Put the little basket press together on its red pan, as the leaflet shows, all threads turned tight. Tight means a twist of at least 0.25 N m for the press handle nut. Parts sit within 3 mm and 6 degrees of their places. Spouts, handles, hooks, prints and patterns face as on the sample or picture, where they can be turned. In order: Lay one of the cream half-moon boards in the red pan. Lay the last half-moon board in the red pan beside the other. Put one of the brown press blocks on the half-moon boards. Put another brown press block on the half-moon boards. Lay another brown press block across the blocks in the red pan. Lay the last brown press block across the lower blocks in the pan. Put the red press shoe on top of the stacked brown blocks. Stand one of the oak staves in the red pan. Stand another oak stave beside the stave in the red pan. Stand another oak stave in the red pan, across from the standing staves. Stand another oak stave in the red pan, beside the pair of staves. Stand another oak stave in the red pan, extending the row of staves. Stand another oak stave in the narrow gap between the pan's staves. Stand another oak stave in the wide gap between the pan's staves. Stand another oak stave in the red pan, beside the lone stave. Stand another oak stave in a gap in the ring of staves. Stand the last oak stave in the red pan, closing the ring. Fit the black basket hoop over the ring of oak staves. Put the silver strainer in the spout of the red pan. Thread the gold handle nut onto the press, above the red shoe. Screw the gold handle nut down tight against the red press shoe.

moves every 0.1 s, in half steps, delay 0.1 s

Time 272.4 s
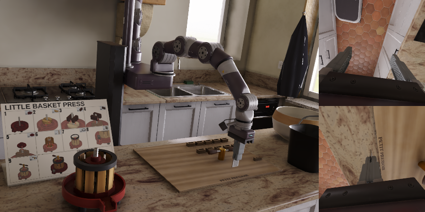C515 R588626545500600501449499586002e556528592 L461569803500600500450500586094e462465753

hold
hold
hold
R500498503
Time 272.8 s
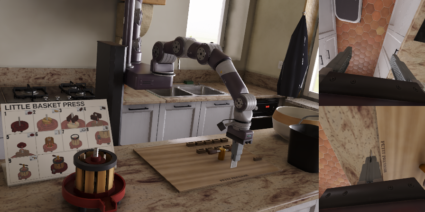C515 R586625543500600500449500586002e554529591 L461569803500600500450500586094e462465753

hold
B498500500
B493500500
B485500500
B476500500
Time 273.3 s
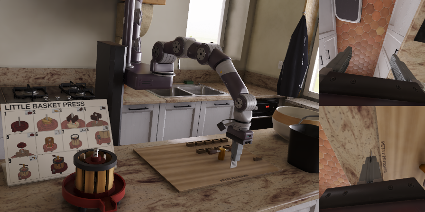C515 R586625543500600500449500586002e553529590 L461569803500600500450500586094e461464752

B467500500
B459500500
B453500501
B447499501
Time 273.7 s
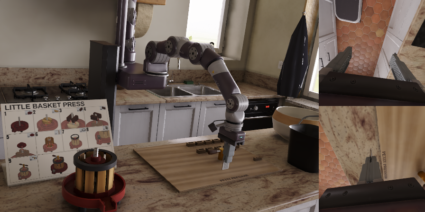C515 R575625536500600500449500586002e542529584 L450569796500600500450500586094e450464746

B442499500
B438500500
B434500500
B431500501
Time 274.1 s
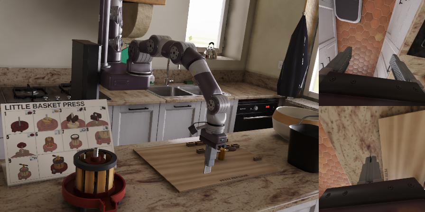C515 R555625524500600500449500586002e522529572 L430569784500600500450500586094e430464734

B429499500
B430499500
B431499500
B433500501
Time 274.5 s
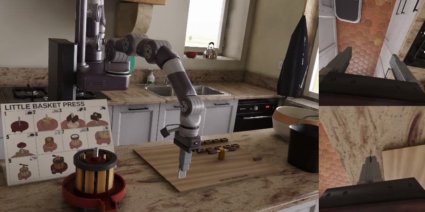C515 R530625509500600500449500586002e498529557 L404569769500600500449500586094e405465719

B435500501
B439500500
B443500500
B449500500
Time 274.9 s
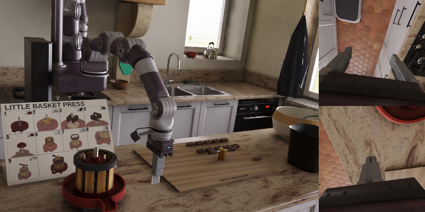C515 R507625496500600500449500586002e475529543 L381569755500600500449500586094e382465705

B456499501
B463499500
R505498504498500501500 B471500500
B479500500
